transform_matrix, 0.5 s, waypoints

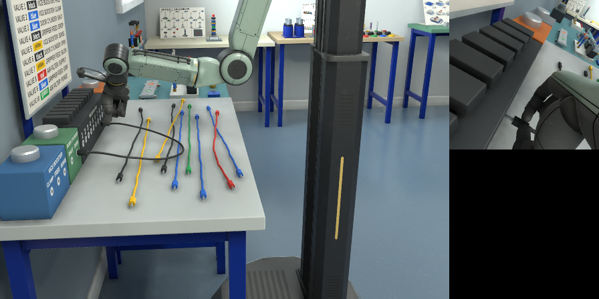R 597 -45 899, 19 7 -98, 3 -100 -6, 0, tips 22 42 129, 25 68 131, 8 54 75, -14 52 67. Base. Camera 275 1443 1357, -3 -94 -35, -100 4 -1
matrix: 0.981 0.029 0.190 0.597 0.016 -0.998 0.068 -0.045 0.192 -0.063 -0.979 0.899; gripper: 0.000; thumb: 0.022 0.042 0.129; index: 0.025 0.068 0.131; middle: 0.008 0.054 0.075; ring: -0.014 0.052 0.067
base: 0.000 0.000 0.000

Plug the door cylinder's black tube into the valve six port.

matrix: 0.981 0.028 0.191 0.607 0.016 -0.998 0.068 -0.045 0.192 -0.063 -0.979 0.899; thumb: 0.024 0.054 0.123; index: 0.027 0.057 0.125
